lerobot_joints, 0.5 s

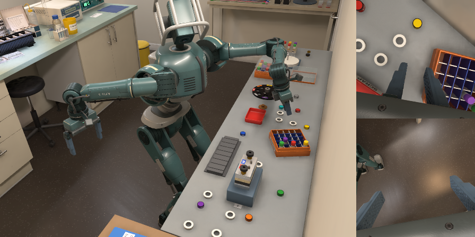R joints 121 27 69 109 62 86 40, 57 -590 192, 0 0 -100, 0 -100 0, 110. L joints 97 34 -90 100 78 -98 106, 508 163 114, 25 21 -95, 66 -75 1, 29. Torso joints 340. Base. Camera 958 -1086 915, -56 62 -55, 77 64 -5
{"right_j1.pos": 121.1, "right_j2.pos": 26.5, "right_j3.pos": 68.8, "right_j4.pos": 109.4, "right_j5.pos": 62.1, "right_j6.pos": 86.3, "right_j7.pos": 39.8, "right_grip.pos": 100, "left_j1.pos": 96.5, "left_j2.pos": 34.0, "left_j3.pos": -90.0, "left_j4.pos": 99.8, "left_j5.pos": 77.8, "left_j6.pos": -97.5, "left_j7.pos": 105.5, "left_grip.pos": 26, "t1.pos": 339.6, "forward.pos": 0.0, "left.pos": 0.0, "turn_left.pos": 0.0}

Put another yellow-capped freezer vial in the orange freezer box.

{"right_j1.pos": 121.2, "right_j2.pos": 26.4, "right_j3.pos": 68.5, "right_j4.pos": 109.3, "right_j5.pos": 61.9, "right_j6.pos": 86.6, "right_j7.pos": 39.8, "right_grip.pos": 100, "left_j1.pos": 98.7, "left_j2.pos": 57.2, "left_j3.pos": -91.3, "left_j4.pos": 114.4, "left_j5.pos": 78.7, "left_j6.pos": -96.5, "left_j7.pos": 98.4, "left_grip.pos": 26, "t1.pos": 337.4, "forward.pos": 0.0, "left.pos": 0.3, "turn_left.pos": 0.0}
